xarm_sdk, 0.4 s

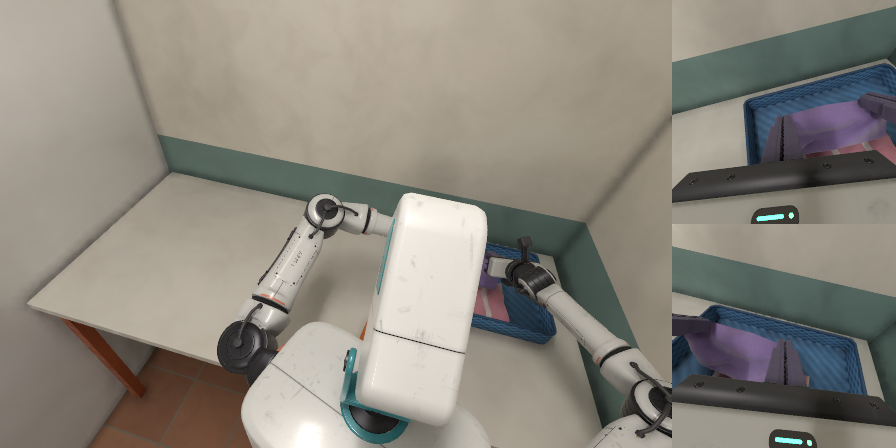R 731 -86 142, 73 38 -57, 46 -89 0, 2. L 679 67 144, 71 14 -69, 19 -98 0, 2. Base. Camera -123 -17 887, 63 36 -69, 55 -83 7
right.set_servo_cartesian([730.7, -85.7, 141.9, -179.6, -55.2, 27.0])
right.set_gripper_position(16)
left.set_servo_cartesian([679.5, 67.5, 143.7, -179.8, -46.1, 10.7])
left.set_gripper_position(16)
base.move(0.0, 0.0, 0.0)

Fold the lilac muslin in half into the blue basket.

right.set_servo_cartesian([732.2, -85.8, 132.7, -179.9, -54.0, 26.7])
right.set_gripper_position(14)
left.set_servo_cartesian([681.2, 69.0, 134.4, -179.9, -45.3, 10.7])
left.set_gripper_position(0)
